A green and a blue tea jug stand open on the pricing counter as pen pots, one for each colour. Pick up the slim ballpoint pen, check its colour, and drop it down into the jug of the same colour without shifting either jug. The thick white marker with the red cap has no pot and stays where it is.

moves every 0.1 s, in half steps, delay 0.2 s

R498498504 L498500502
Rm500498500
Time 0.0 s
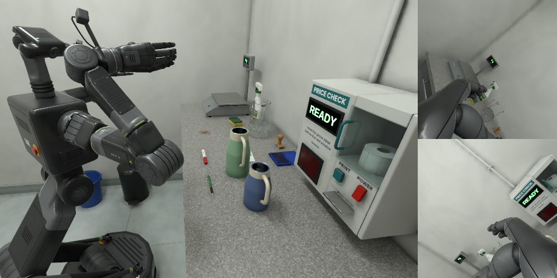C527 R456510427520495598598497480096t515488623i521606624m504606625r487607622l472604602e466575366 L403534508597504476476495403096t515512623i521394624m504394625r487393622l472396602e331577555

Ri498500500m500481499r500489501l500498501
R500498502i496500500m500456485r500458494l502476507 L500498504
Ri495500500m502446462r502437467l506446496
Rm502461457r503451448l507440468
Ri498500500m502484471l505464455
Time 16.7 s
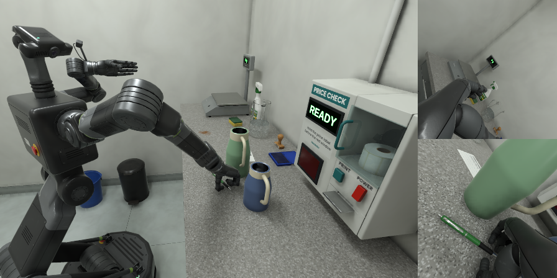C527 R517641418505600493585500552017t517525606i517569607m506543574r490541566l478539560e458537367 L404534508597504476476495403096t515512623i521394624m504394625r487393622l472396602e331577555

Rt500501500i500500501
Rt500505500i500495500
hold
Ri500495500
Ri500496500
Rt500501500i500496500
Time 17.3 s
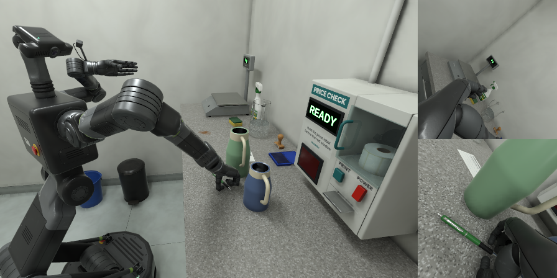C527 R517641418505600493585500552010t517529606i518565607m507543574r490541566l478539560e458537367 L404534508597504476476495403096t515512623i521394624m504394625r487393622l472396602e331577555

Rt500502500i500496500
Rt500503500i500496501
Rt500504500i500496501
Rt500504500i500496501
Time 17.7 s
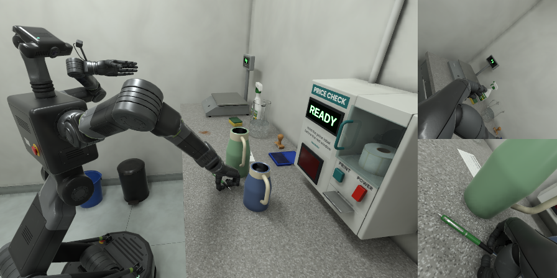C527 R517641418505600493585500552007t517531606i518561607m507543574r490541566l478539560e458537367 L404534508597504476476495403096t515512623i521394624m504394625r487393622l472396602e331577555

Rt500503500i500495500
Rt501503500i501495500
Rt500499499i500499499
Rt501501498i501498498m500500499r500500499l501500499
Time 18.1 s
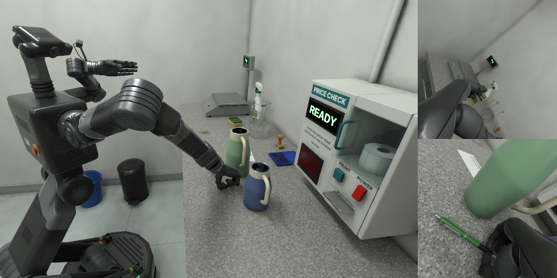C527 R517641418505600493585500552000t517535607i519556608m507543574r490541566l478539560e458537367 L403534509597504476476495403096t515512623i521394624m504394625r487393622l472396602e331577555

Rt501504497i501496497m500500497r500500497l501500497
Rt501505498
Rt500506498i500495498m500500497r500500497l501500497
R498500502m500500497r500500497
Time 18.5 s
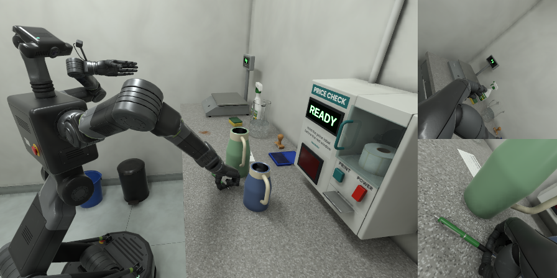C527 R517641418505600493585500552000t518535605i519555607m507544572r490541564l479539558e458537367 L404534508597504476476495403096t515512623i521394624m504394625r487393622l472396602e331577555

Ri501494498m500500497l500500498
Rm500500497r500500497l500500498
Rm500500497l500500498
hold
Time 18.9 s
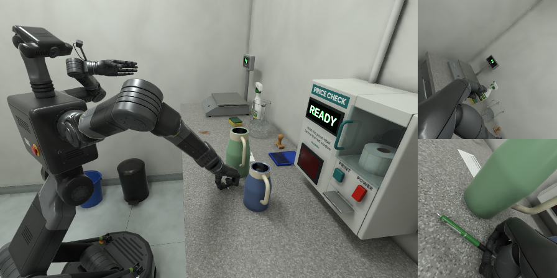C527 R517641418505600493585500552000t518536605i519555607m507544569r490540561l479539555e458537367 L403534508597504476476495403096t515512623i521394624m504394625r487393622l472396602e331577555

Rm500500497r500501498l500501498
hold
hold
R496496494498506500500m500501498r499501499l500501499
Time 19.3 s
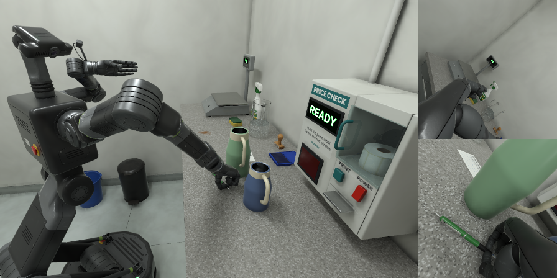C527 R517641418505600493585500552000t518536606i519554608m507544564r490541558l479540552e458537367 L403534508597504476476495403096t515512623i521394624m504394625r487393622l472396602e331577555

R491492487498512500500
R475490480498520500500
R459492478498526500500r500501499l500501499
R451496477500532500500
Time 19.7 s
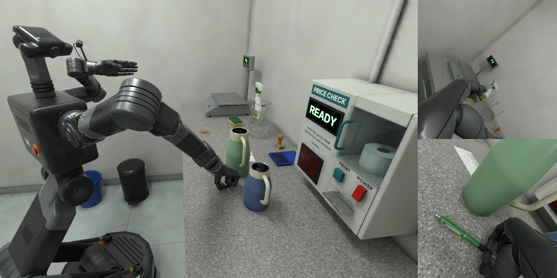C527 R515640416504600492589500546000t517536606i519554608m507545562r490542557l478541551e456537365 L404534508597504476476495403096t515512623i521394624m504394625r487393622l472396602e331577555

R455498481500532500500
R465502490500526500500
R474502496498518500500
R484502499498510502500
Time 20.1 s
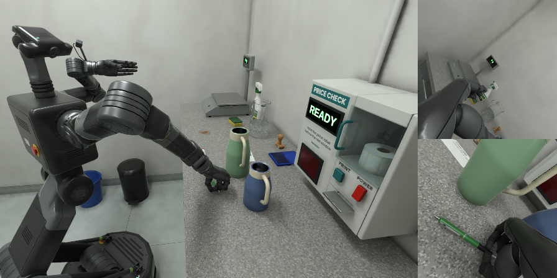C527 R506640412503600492596500527000t517536606i519554608m507545562r490543556l478542550e453537360 L403534508597504476476495403096t515512623i521394624m504394625r487393622l472396602e331577555

hold
hold
R500498502500500500500
hold
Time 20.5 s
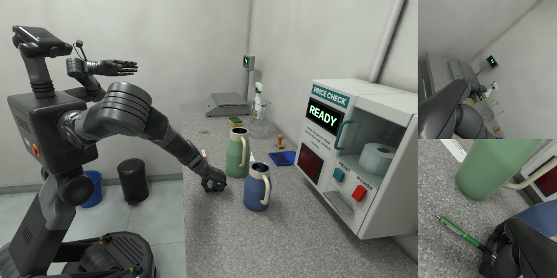C527 R505641411501600491598501522000t517536606i519554608m507545562r490543556l478542550e453537360 L404534508597504476476495403096t515512623i521394624m504394625r487393622l472396602e331577555

Rt500502499i500497498
Rt501500500i500499500
Rt500499500i500501500
Rt500498500i500502500
Rt500498500i500503499
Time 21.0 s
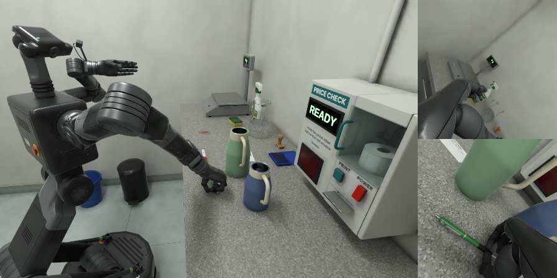C527 R505641411501600491598501522000t518535606i519555608m507545562r490543556l478542550e453538360 L404534508597504476476495403096t515512623i521394624m504394625r487393622l472396602e331577555

Rt500497501i500503500
Rt500492500i499510500m500499504r500500503l500498503
Rt499488501i498514500m500499506r500499504l500499503
Rt499491501m500500507r500498507l501498506
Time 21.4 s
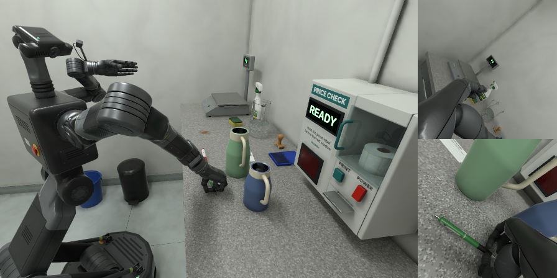C527 R505641411501600491598501522005t517532606i519559608m507545563r490543556l478542551e453538360 L403534508597504476476495403096t515512623i521394624m504394625r487393622l472396602e331577555

Rt499497500m499500506l501499503
Rm499500505r500501503
Rm500500504r500500502l500500502
Rr500500502
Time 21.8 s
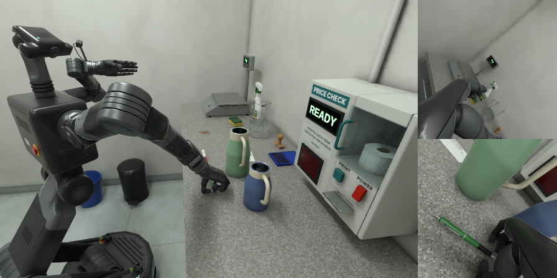C527 R505641411501600491598501522021t516522607i517571608m506544571r490541563l478540556e453538360 L403534508597504476476495403096t515512623i521394624m504394625r487393622l472396602e331577555

hold
R498494502496500500500r500499501l500500502
R498490504488500499500r500499501
R500482506478498497500l501500501
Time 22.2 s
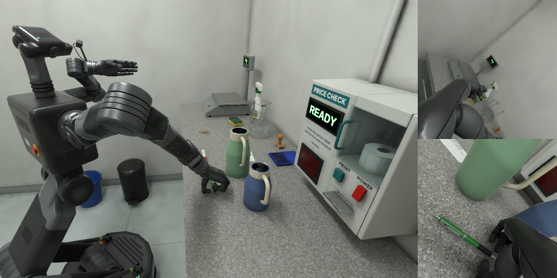C527 R505640411501600490598501522021t516522606i517572608m506544574r490541565l478539558e453537361 L403534508597504476476495403096t515512623i521394624m504394625r487393622l472396602e331577555

R500478508468498496500
R499472510464498496500
R499470514462498496500
R501466516462498496500
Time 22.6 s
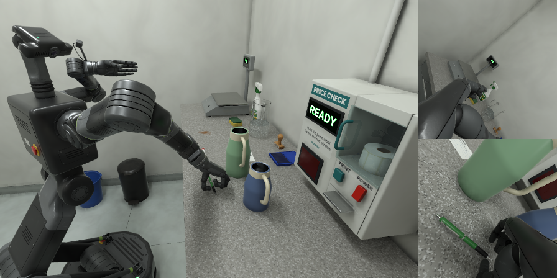C527 R505637412504596472597503523021t516522606i517572608m506544574r490540566l479539559e456537365 L403534508597504476476495403096t515512623i521394624m504394625r487393622l472396602e331577555

R503464518464498496500
R505458520464498494500e527500546
R505454524464498494500
R498458534464498492500
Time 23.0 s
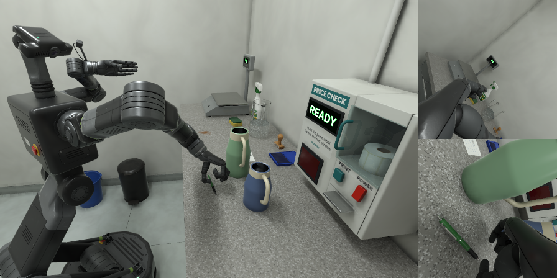C527 R506629414508585449597505523021t516522606i517572608m506544574r490540566l479539559e461538372 L404534508597504476476495403096t515512623i521394624m504394625r487393622l472396602e331577555

R487470547467498490500
R477502545473498488500
R472542526483500491500
R478562505492502492500
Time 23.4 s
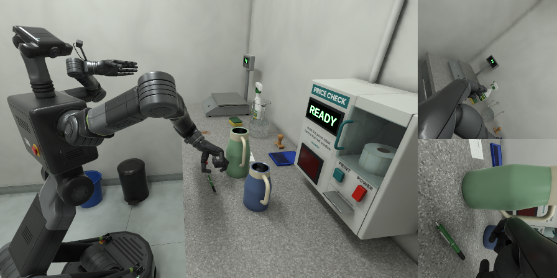C527 R504623421514571431597503523021t516522606i517572608m506544574r490540566l479539559e467535389 L403534509597504476476495403096t515512623i521394624m504394625r487393622l472396602e331576555

R486558491
R495536490502502496500
hold
hold
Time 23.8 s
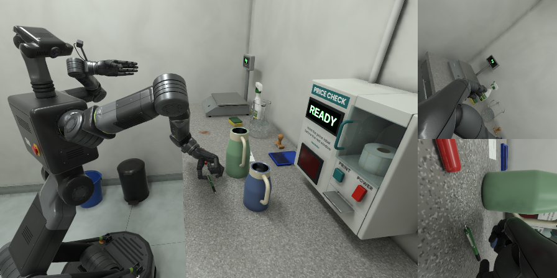C527 R501634421516568428597500522021t516522606i517572608m506544574r490540566l479539559e471541398 L404534509597504476476495403096t515512623i521394624m504394625r487393622l472396602e331576555

R496496502
hold
hold
R498504500
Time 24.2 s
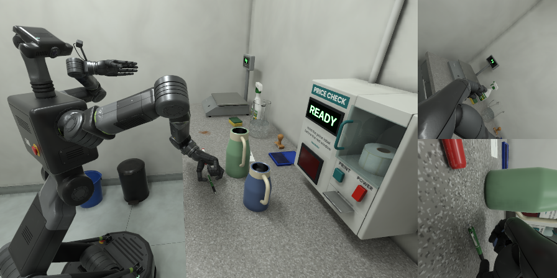C527 R501635421516568429598500522021t516522606i517572608m506544574r490540566l479539559e471541398 L404534509597504476476495403096t515512623i521394624m504394625r487393622l472396602e331577555

R498508500498500500500
R498510502498498502500
R498508502
R498510502
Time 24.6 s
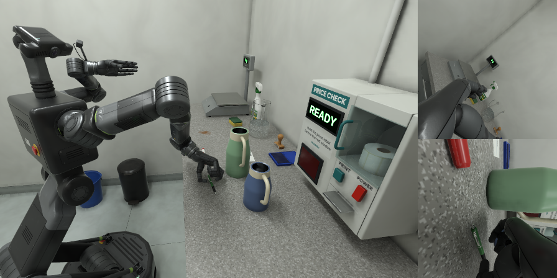C527 R501636421516568428597500522021t516522606i517572608m506544574r490540566l479539559e472542400 L404534509597504476476495403096t515512623i521394624m504394625r487393622l472396602e331577555

R500510500
R500510500
R500510500
R500510500
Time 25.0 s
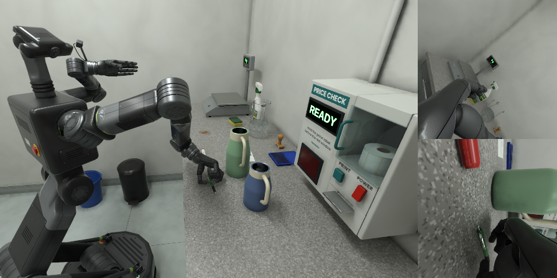C527 R501639421516568428597501523021t516522606i517572608m506544574r490540566l479539559e473543401 L404534509597504476476495403096t515512623i521394624m504394625r487393622l472396602e331577555

R500508502
R498496502t501500500
hold
R498498500
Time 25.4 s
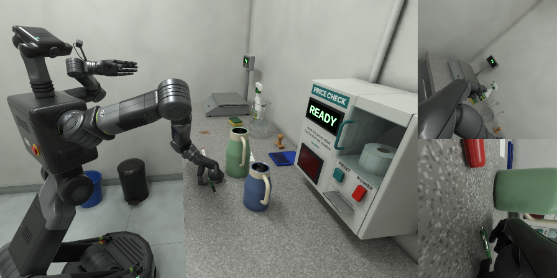C527 R501640421516568429597500523020t516522606i517572608m506544574r490540566l479539559e473544401 L403534508597504476476495403096t515512623i521394624m504394625r487393622l472396602e331577555

hold
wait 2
R498498500t501504500i501495500
Rt501505500
Ri501495500
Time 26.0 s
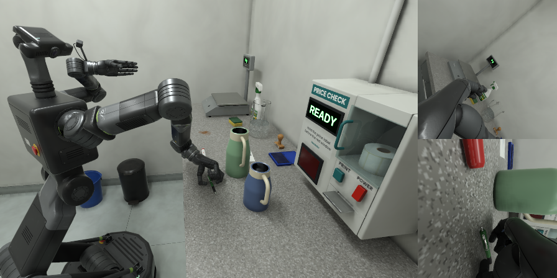C527 R501640421516568428597501523020t517523606i517572608m506544574r490540566l479539559e473544401 L404534509597504476476495403096t515512623i521394624m504394625r487393622l472396602e331577555

Ri500495500
R498500498i500495500
Rt500502500i500495500
Rt500503500i500495500
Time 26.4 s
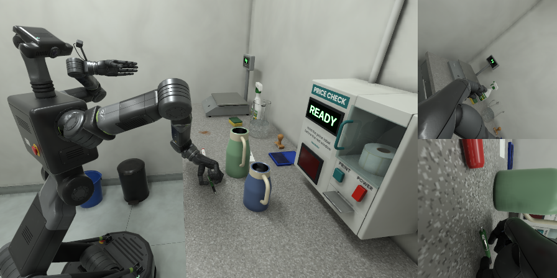C527 R502640421516568428597501523013t517527606i517566608m506544574r490540566l479539559e473544401 L404534509597504476476495403096t515512623i521394624m504394625r487393622l472396602e331577555

Rt500503500i500495500
Rt500503500i500495500
R496500500t500503500i500495500
Rt501503500i501495500
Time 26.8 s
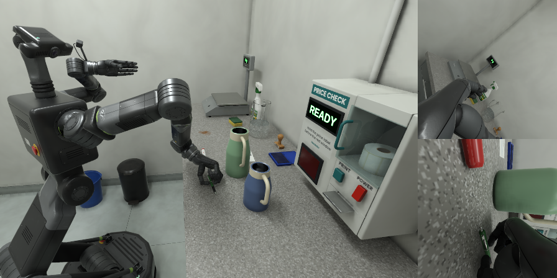C527 R502640421517568429597500523008t517530606i518562608m506544574r490540566l479539559e473544401 L404534509597504476476495403096t515512623i521394624m504394625r487393622l472396602e331577555

Rt501503500i501495500
Rt500503500i501495500
Rt500503500i501495500
Rt500499499i500499499
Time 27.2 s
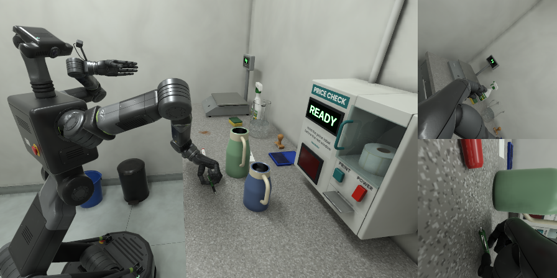C527 R502639421517568429597500523002t518534606i519557608m507544574r490540566l479539559e473543401 L404534509597504476476495403096t515512623i521394624m504394625r487393622l472396602e331577555

Rt500503498i500496497m500500499r500500499l500500499
Rt501507496i501493495m500500497r500500497l500500497
Rt501508496i502492496
Rm500500497r500500497l501500497
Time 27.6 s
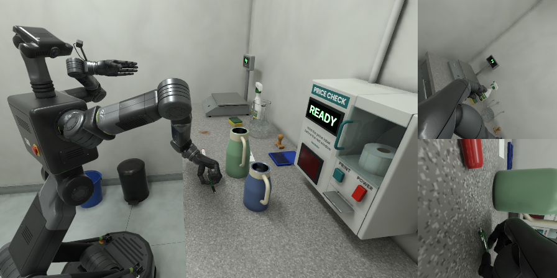C527 R502640421516568429597500523000t518534606i519556607m507544574r490540566l479539559e473544401 L404534509597504476476495403096t515512623i521394624m504394625r487393622l472396602e331577555

Rt501508496i502491495m500500497r500500497
Rm500500497r500500497l501501498
R496500502500500500500m500500497r500500497l500500498
R496502502
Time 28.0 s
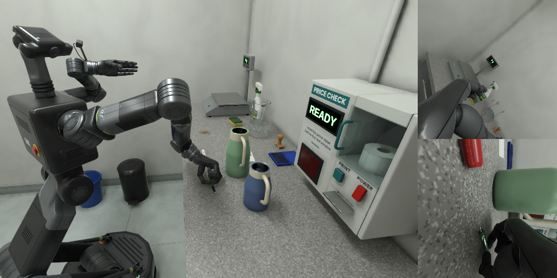C527 R502639421517568428597500523000t518536605i520556608m507544569r490540561l479540555e473543401 L404534508597504476476495403096t515512623i521394624m504394625r487393622l472396602e331577555

R496500502i500490495m500500497r500501497l500500498
R496482500500502496500
R498458500503504490500t501507497i501492496m500500497l500501498
R498428502507506480500t501505498i501495497r500501499
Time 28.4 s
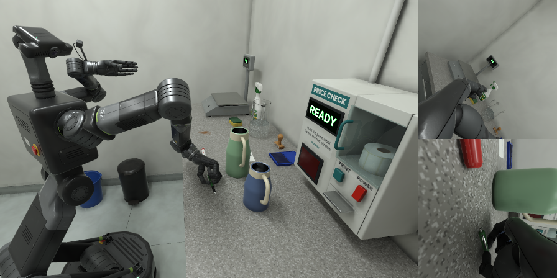C527 R501639421516568429597500523000t518535606i519555608m507544566r490540558l479540553e473543401 L404534509597504476476495403096t515512623i521394624m504394625r487393622l472396602e331577555

R496410502510508471500t501504498i501496498m500501498l500501499
R496402500514510463500r499502499
R500406502516508461500t501505497i501495497l500501500e480472471
R502412504518506463500t501506497i501494497e478470473
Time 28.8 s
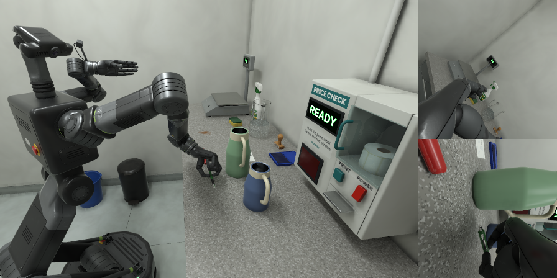C527 R502628421522569431597487519000t518535606i519555608m507544563r490541557l478541551e470538397 L404534509597504476476495403096t515512623i521394624m504394625r487393622l472396602e331577555

R504414506520506465500t501507497i501493496e471454488
R506414506524504465500e465450488
R510416509528502468500t501504498i501496498e465460474
R511420511530498472500e469476456
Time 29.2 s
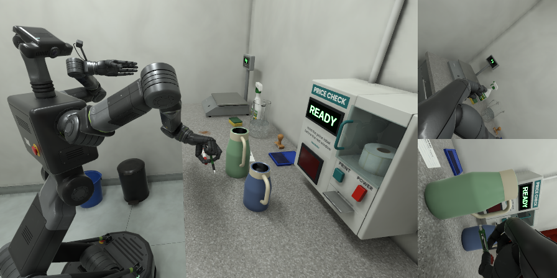C527 R503608422538571441591459509000t518535606i519555608m507545563r490543556l478542551e463528392 L404534508597504476476495403096t515512623i521394624m504394625r487393622l472396602e331577555

R513424511532498474500t500504498
R517428513535496478500
R519432513537496480500
R521436517539494484500
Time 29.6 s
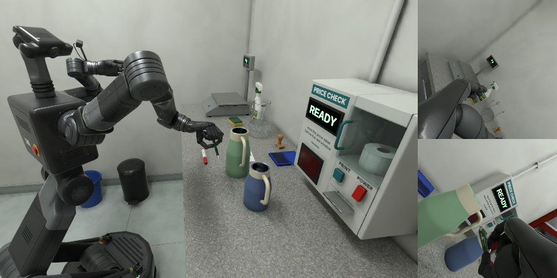C527 R506593425553573457581441499000t518535606i519555608m507545563r490543556l478542551e457524382 L404534509597504476476495403096t515512623i521394624m504394625r487393622l472396602e331577555

R523440517539494488500
R525444518541494492500
R525452518540494496500
R527456518542494500500
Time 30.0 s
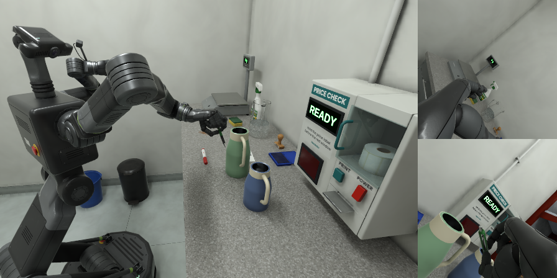C527 R511581429561577480576437485000t518535606i519555608m507545563r490543556l478542551e452526371 L404534508597504476476495403096t515512623i521394624m504394625r487393622l472396602e331577555

R527460520542496502500
R527466518542496506500
R527470518540498506500
R527474518540498508500
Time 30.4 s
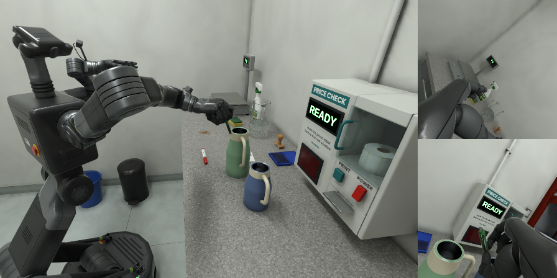C527 R517573433560580505577444470000t518535606i519555608m507545563r490543556l478542551e451532363 L404534508597504476476495403096t515512623i521394624m504394625r487393622l472396602e331577555

R527478518539500510500
R527480520541500512500
R525484518541502514500
R525488518539502516500
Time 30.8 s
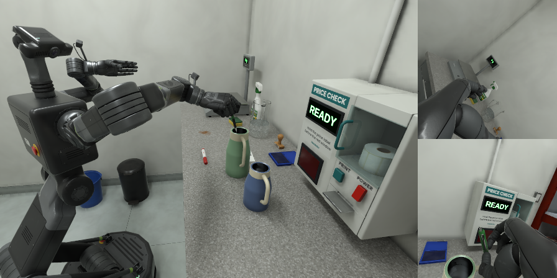C527 R523568437554580528581460457000t518535606i519555608m507545563r490543556l478542551e453539359 L404534508597504476476495403096t515512623i521394624m504394625r487393622l472396602e331577555

R525490518537504516500
R523494517535504516500
R519498515531504516500
R515500511525504514500
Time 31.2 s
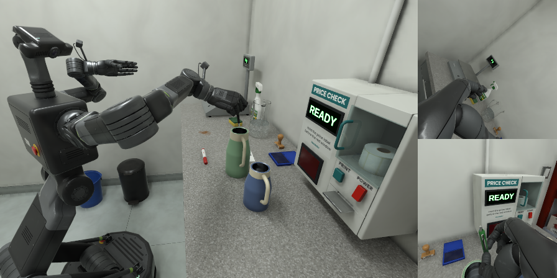C527 R527566441546576546583480449000t518535606i519555608m507545563r490543556l478542551e455544359 L404534508597504476476495403096t515512623i521394624m504394625r487393622l472396602e331577555

R510500507519504509500
R506498504512502505500
hold
hold
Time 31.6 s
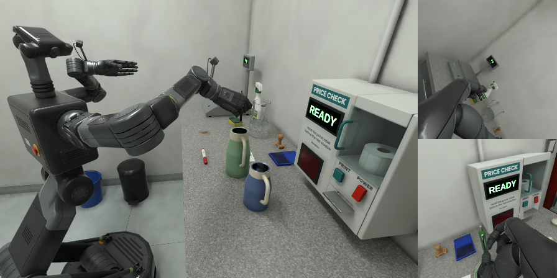C527 R530566444540570559583499444000t518535606i519555608m507545563r490543556l478542551e458549360 L404534509597504476476495403096t515512623i521394624m504394625r487393622l472396602e331577555

hold
R496514504e506518500
R494530506
R494542506500498502500
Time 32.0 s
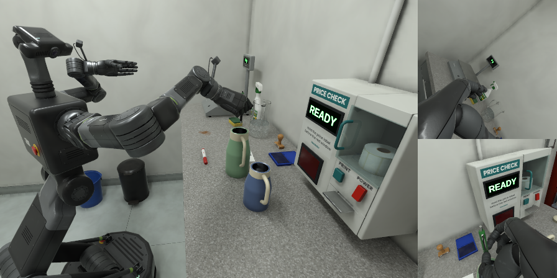C527 R531567444540570559583500444000t518535606i519555608m507545563r490543556l478542551e458550360 L403534509597504476476495403096t515512623i521394624m504394625r487393622l472396602e331577555

R496542504
R496546504
R496548504
R498540502
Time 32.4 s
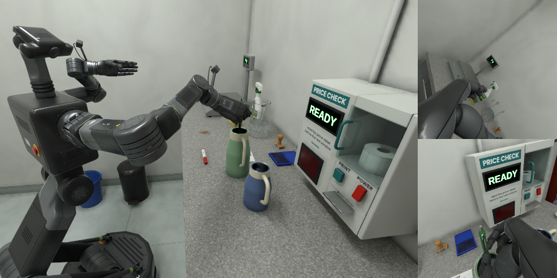C527 R530576445539570560583501445000t518535606i519555608m507545563r490543556l478542551e459555359 L404534508597504476476495403096t515512623i521394624m504394625r487393622l472396602e331577555

R498530502
R498516500
hold
hold
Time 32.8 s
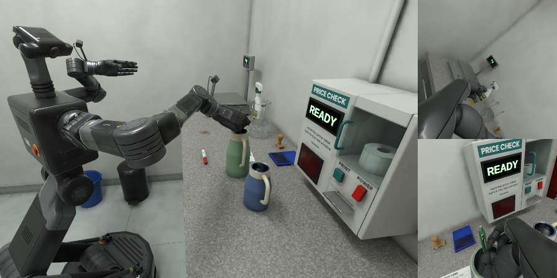C527 R530583445539570560583501445000t518535606i519555608m507545563r490543556l478542551e459556358 L404534509597504476476495403096t515512623i521394624m504394625r487393622l472396602e331577555

hold
R500496502t500502499i500498499
R500494502t500500501i500499500
Rt500499500i500501500
R498494502t500498500i500502500
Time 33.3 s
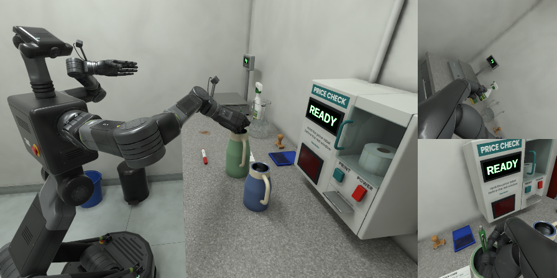C527 R530583445539570560583501445001t518534606i519555608m507545563r490543556l478542551e459556358 L404534509597504476476495403096t515512623i521394624m504394625r487393622l472396602e331577555

Rt500497500i500503500
R498494500t500497500i500503500
R494490496502500498500t500492501i499510499m500499504r500499502l501498502
R489482489504500496500t499489500i498514499m500499506r500498506l500499502
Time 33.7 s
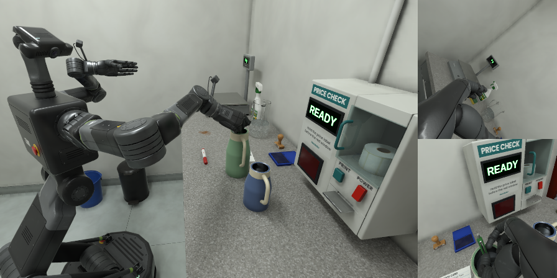C527 R530582445539570559583501445005t518532607i519558608m507545563r490543556l478542551e459556358 L404534508597504476476495403096t515512623i521394624m504394625r487393622l472396602e331577555

R477470475506500494500t498485503i498517499m500500506l500498505
R466462458508500492500t497487504i497514503m500500506l500500504
R456458437510500493500t498493502m500500505r500500502l501500502
R446464423510500495500r500500502l501500502
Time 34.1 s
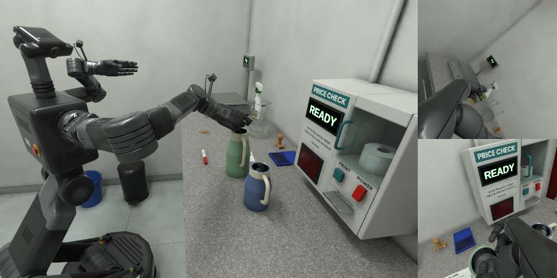C527 R527577440542566562583500445031t516515610i516577608m507544570r490541562l478540556e451547353 L404534509597504476476495403096t515512623i521394624m504394625r487393622l472396602e331577555

R441470416508500494500t500500499m500500502r500500502l500500502
R439478414508500494500r500500502
R441484416506498494500r500500502l500500501
R443486418506500496500e380508455
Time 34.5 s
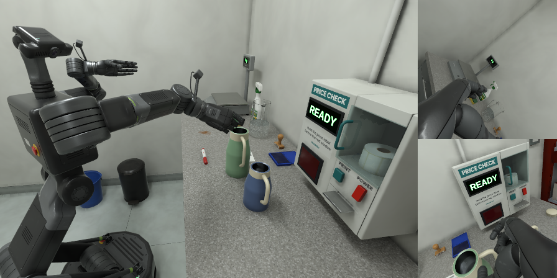C527 R516571424544560567583500445034t515513609i515580611m507544574r490541564l478540558e429538342 L403534508597504476476495403096t515512623i521394624m504394625r487393622l472396602e331577555

R452490433504500498500e408530462
R465494452504500498500l501499501e436540470
R481498477e467526484
R494498496e488510495
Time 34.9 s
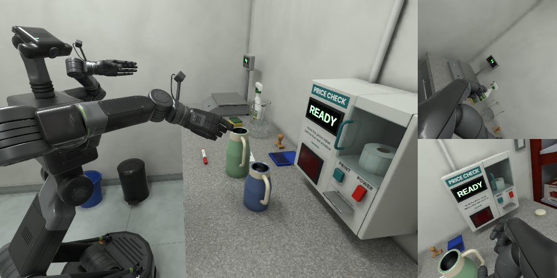C527 R506569409546556569583500445034t515513609i515580611m507544574r490540566l478540559e410543333 L403534508597504476476495403096t515512623i521394624m504394625r487393622l472396602e331577555

hold
hold
hold
hold
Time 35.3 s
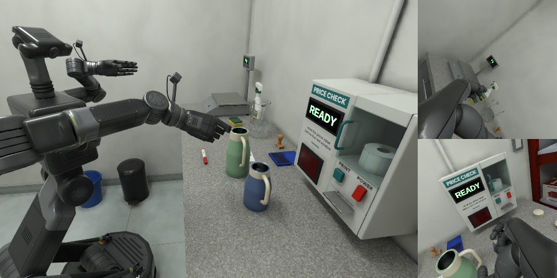C527 R506569408546556569583500445034t515513609i515580611m507544574r490540566l479539559e408544333 L403534508597504476476495403096t515512623i521394624m504394625r487393622l472396602e331577555

hold
hold
hold
hold
